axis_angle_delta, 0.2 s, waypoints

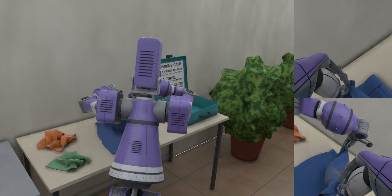R 399 140 273, 1 1 -100, 66 75 1, 0, tips 17 44 122, 22 59 125, 5 60 125, -12 55 122. L 628 401 142, 1 1 -100, -66 -75 -2, 0, tips 17 -45 122, 25 -58 126, 4 -54 124, -12 -50 122. Base. Camera -1209 -222 922, 93 15 -33, 17 -98 3

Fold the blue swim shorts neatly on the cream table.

right position: -0.1 0.1 0.1; gripper: 0.0; thumb: 0.2 2.4 -1.2; index: -0.2 -1.8 -0.7; middle: 0.0 -0.9 -0.4; ring: 0.0 0.0 0.0
left position: -0.1 0.1 0.1; thumb: 0.2 -2.4 -1.3; index: -0.5 2.0 -0.9; middle: 0.1 0.7 -0.4; ring: 0.0 0.0 0.0
base: 0.0 0.0 0.0
